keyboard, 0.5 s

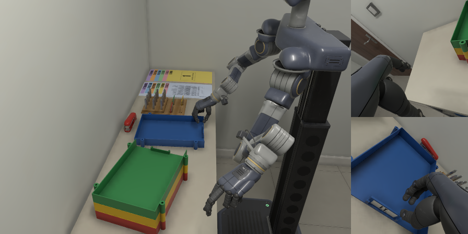R 134 800 1296, -7 100 3, -100 -7 3, 16, tips 16 31 124, 24 62 125, 7 61 125, -10 42 57, -22 41 52. L 140 646 590, -15 99 -8, 86 17 48, 96, tips 15 12 123, 24 -103 125, 6 -106 125, -10 -40 66, -21 -39 59. Base. Camera 868, 0 52 86, 100 0 0

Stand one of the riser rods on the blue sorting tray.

R> a70 r20 w87 e7 j2 z8 thumb -1 0 0 ring 0 -1 6 little 0 -1 5
